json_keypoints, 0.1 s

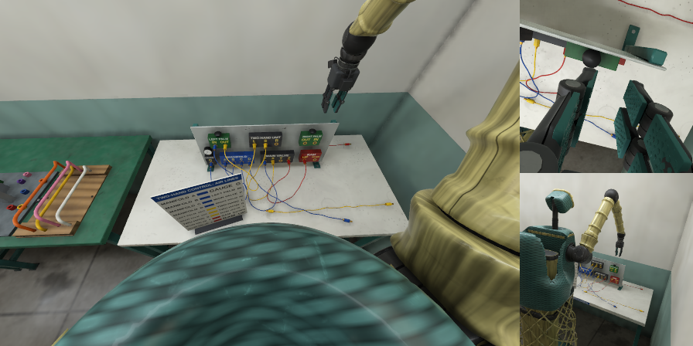R 683 -395 452, 7 -1 -100, -13 -99 0, 30. Base. Head -10 55. Camera 120 -12 866, 56 -10 -82, -17 -99 0
{"arm": {"points": [674.7, -394.4, 571.9, 686.5, -370.3, 452.3, 680.2, -420.0, 452.1]}, "base": [0.0, 0.0, 0.000], "head": [-0.169, 0.962]}

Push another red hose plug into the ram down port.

{"arm": {"points": [690.5, -422.9, 551.1, 704.7, -400.1, 431.5, 693.4, -448.9, 431.3]}}
